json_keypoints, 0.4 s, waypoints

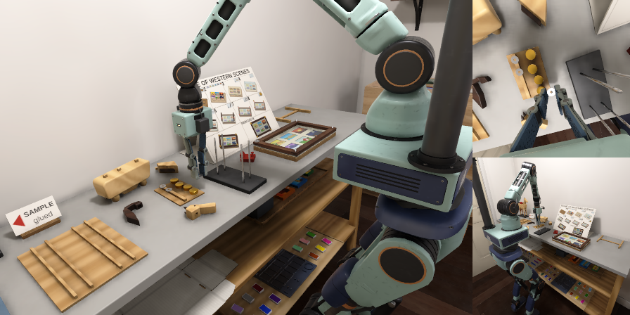R 485 222 69, 1 0 -100, -4 -100 0, 19. Base. Camera -167 747 477, 63 -66 -41, -74 -66 -6
{"arm": {"points": [484.0, 221.2, 188.6, 485.7, 241.1, 68.7, 484.0, 202.3, 68.5]}, "base": [0.0, 0.0, 0.000]}

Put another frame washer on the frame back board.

{"arm": {"points": [442.2, 86.5, 204.9, 442.3, 96.6, 84.9, 441.8, 76.5, 84.9]}, "base": [0.0, 0.2, 0.000]}
